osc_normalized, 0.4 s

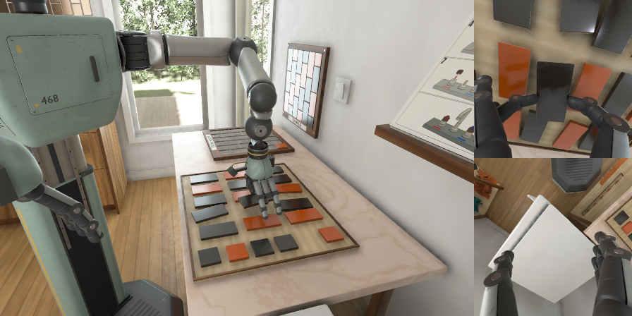R 469 -291 290, 0 0 -100, 0 100 0, 126, tips 0 -75 145, 23 74 147, 0 74 147, -23 74 147. L 488 277 45, 1 1 -100, -80 60 0, 42, tips 0 30 129, 23 -95 135, 0 -30 131, -23 -94 136. Base. Camera 782 -355 520, -45 78 -44, 87 50 0

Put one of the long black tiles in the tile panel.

[-0.002, 0.001, 0.001, 0.000, 0.000, 0.000, -1.00, 0.000, 0.000, 0.000, 0.000, 0.000, 0.000, 0.000, 0.000, 0.000, 0.000, 0.000, 0.000, -0.160, 0.424, 0.102, -0.006, -0.009, -0.039, 0.56, 0.000, -0.014, -0.007, 0.000, 0.037, 0.029, 0.000, 0.026, -0.012, 0.000, 0.022, 0.018, 0.000, 0.000, 0.000]
